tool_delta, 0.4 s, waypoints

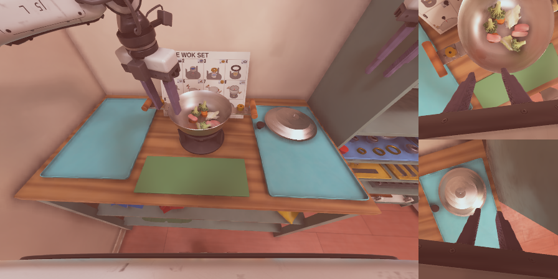R 505 184 423, 7 99 15, 89 1 -46, 34. L -128 268 356, 6 99 14, 92 0 -38, 58. Base. Head 0 50. Camera 493, 0 77 64, 100 0 0

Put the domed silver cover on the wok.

R502500499499501500500 L393467503501483489500 B500500500
